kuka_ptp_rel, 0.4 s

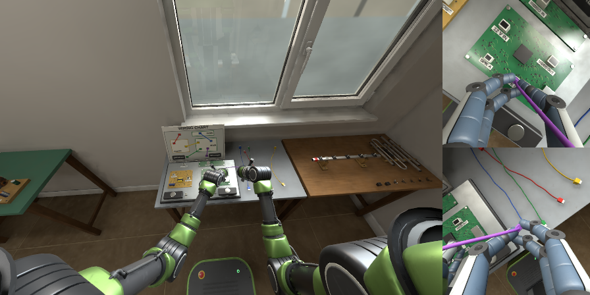R joints -4 -2 113 21 -72 116, 550 -188 909, 33 -23 -92, -51 -86 3, 0, tips 0 -5 143, 12 13 148, -12 -2 142. L joints -28 11 82 7 -47 143, 594 -17 824, 31 15 -94, 56 -83 5, 0, tips 0 8 144, 12 -10 145, -12 4 142. Torso joints 664. Base. Camera 112 -7 1668, 67 -5 -74, -7 -100 0

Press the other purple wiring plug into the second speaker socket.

R: PTP_REL {A1 0.02, A2 0.06, A3 -0.10, A4 0.02, A5 0.00, A6 -0.02}
L: PTP_REL {A1 0.17, A2 0.94, A3 -1.39, A4 0.21, A5 0.40, A6 -0.29}
